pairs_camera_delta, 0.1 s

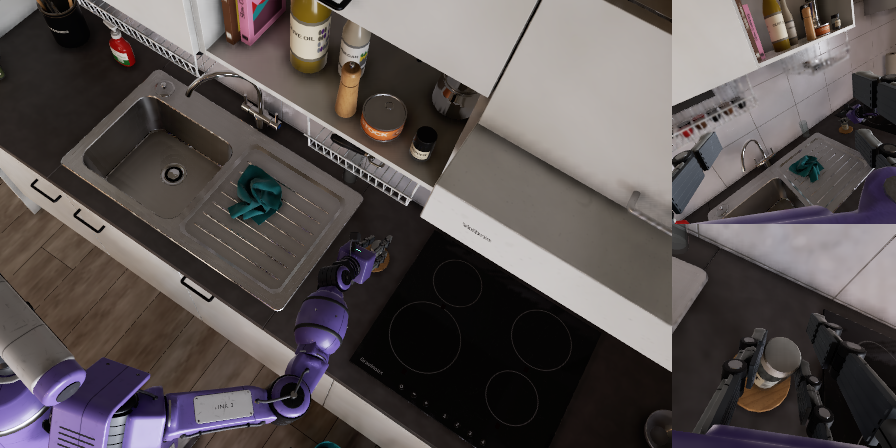R 119 61 1692, 50 -33 80, 84 41 -36, 38. L -678 -139 1106, 91 -30 30, 38 88 -28, 128. Camera 1650, 8 -42 -91

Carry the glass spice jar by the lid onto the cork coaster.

R: position x=+0 y=+0 z=+1 rotation rx=-0.1 ry=-0.1 rz=+0.0 grip=+22 | L: position x=+0 y=+0 z=+0
